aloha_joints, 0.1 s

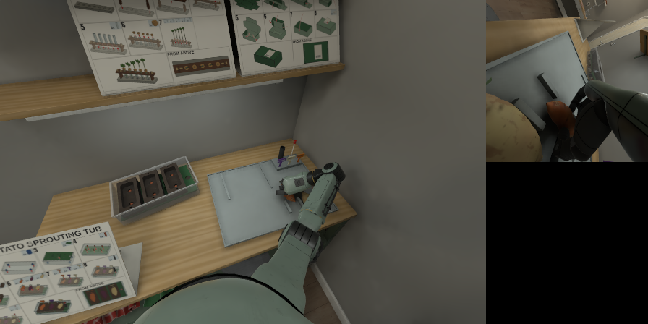R joints 51 42 52 45 -103 -142, 586 -385 29, 50 -3 -87, 5 100 -1, 22, tips 23 27 129, 23 85 130, 8 52 83, -13 49 74. Torso joints 676. Base. Camera 108 -23 798, 68 -19 -71, -27 -96 0
[0.895, 0.729, 0.910, 0.794, -1.800, -2.471, 0.19, 0.023, 0.027, 0.129, 0.023, 0.085, 0.130, 0.008, 0.052, 0.083, -0.013, 0.049, 0.074, 0.676, 0.000, 0.000, 0.000]

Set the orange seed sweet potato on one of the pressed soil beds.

[0.893, 0.726, 0.966, 0.804, -1.836, -2.432, 0.06, 0.023, 0.033, 0.127, 0.023, 0.079, 0.128, 0.008, 0.052, 0.079, -0.013, 0.050, 0.071, 0.676, 0.000, 0.000, 0.000]
